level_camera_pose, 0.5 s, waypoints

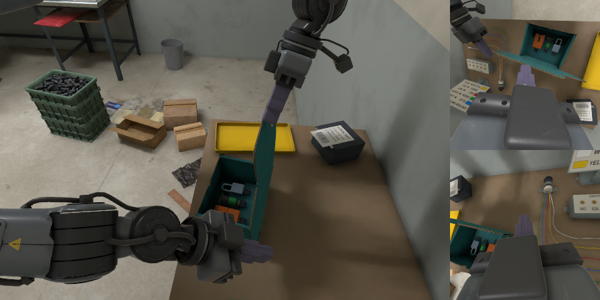R 68 457 207, 81 58 12, 11 5 -99, 0. L 91 322 420, -30 90 -31, 16 37 92, 0. Base. Camera 651, 0 70 71, 100 -1 0
R517614302581558512511505401000 L523581355470590469516537592000 B500500500

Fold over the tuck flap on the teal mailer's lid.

L513592358483592466522538590000
